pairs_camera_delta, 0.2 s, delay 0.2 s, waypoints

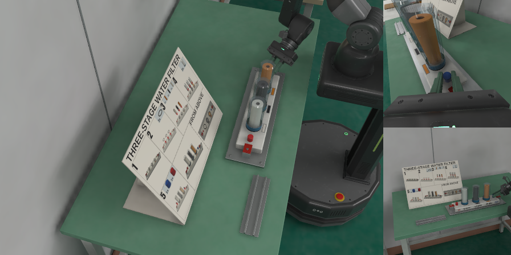R 303 -215 1658, -58 81 12, -69 -57 45, 20. Base. Camera 1248, -1 -61 -79

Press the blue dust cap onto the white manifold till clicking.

position x=+0 y=+3 z=+4 rotation rx=+0.4 ry=+0.2 rz=-0.1 grip=-19 | base forward=+0 left=+0 turn_left=+0.0
